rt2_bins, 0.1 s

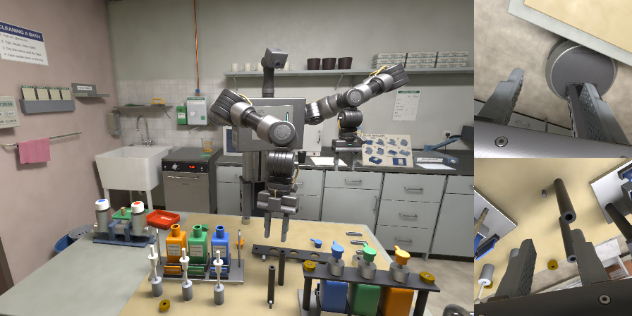R 692 -182 170, 20 -12 -97, 63 78 3, 38. L 399 237 261, 0 0 -100, -18 -98 0, 60. Base. Camera 1252 -407 553, -95 19 -25, 20 98 0

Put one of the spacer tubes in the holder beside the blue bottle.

0 129 132 125 126 128 134 166 128 128 128 128 128 128 116 128 128 128
